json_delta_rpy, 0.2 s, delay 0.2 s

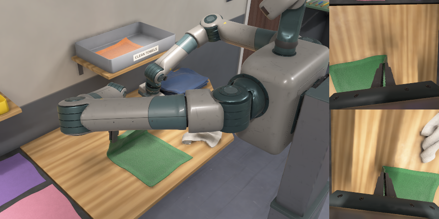R 624 28 115, 19 0 -98, -98 0 -19, 4. L 622 246 115, 19 0 -98, 98 0 19, 7. Base. Camera -296 901 1015, 57 -61 -56, -73 -68 0

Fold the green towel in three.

{"right": {"position": {"x": -16.2, "y": -0.7, "z": -20.1}, "rotation": {"roll": 0.4, "pitch": 2.5, "yaw": 0.0}, "grip": 0.00}, "left": {"position": {"x": -16.4, "y": -0.1, "z": -20.1}, "rotation": {"roll": -0.2, "pitch": 2.3, "yaw": 0.0}}}
